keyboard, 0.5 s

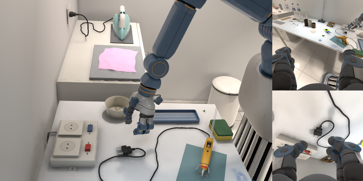R 40 640 780, -24 94 -23, 57 -5 -82, 45, tips 0 -35 116, 15 33 118, -15 33 118. L 765 472 621, -83 39 -41, -49 -12 86, 115, tips 0 72 116, 15 -71 117, -15 -71 117. Camera 753, 4 54 84, 100 -7 0

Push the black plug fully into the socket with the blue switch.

R> a9 f48 s11 e2
